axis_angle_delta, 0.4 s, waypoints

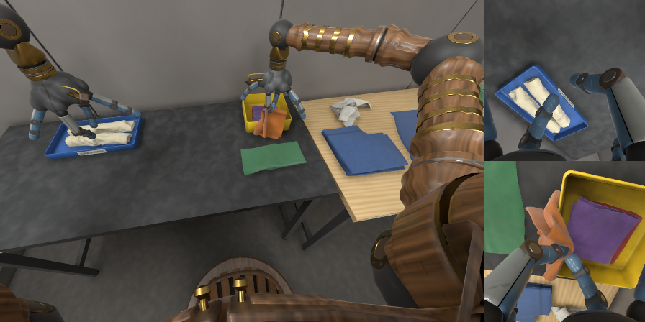R 741 -253 118, -6 1 -100, 78 -63 -5, 0, tips 0 -5 176, 139 0 161, 1 14 175, -140 0 161. L 620 388 223, -1 0 -100, -98 -17 1, 30, tips 0 25 179, 146 0 157, 0 -25 179, -146 0 158. Base. Head -10 54. Camera 109 -12 650, 58 -10 -81, -17 -99 0

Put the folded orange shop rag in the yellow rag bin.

right position: 3.2 -0.2 -1.1; rotation: 0.18 0.98 0.06 1.4; thumb: 0.0 1.0 -0.7; index: 0.1 0.0 -0.1; middle: -0.1 -0.7 -0.4; ring: 0.1 0.0 0.0
left position: 0.0 0.0 0.0; rotation: -0.94 0.35 -0.01 0.1; gripper: 3.1; thumb: 0.0 0.1 0.0; index: -0.1 0.0 0.0; middle: 0.0 0.0 0.0; ring: 0.0 0.0 0.0
base: 0.0 0.0 0.0
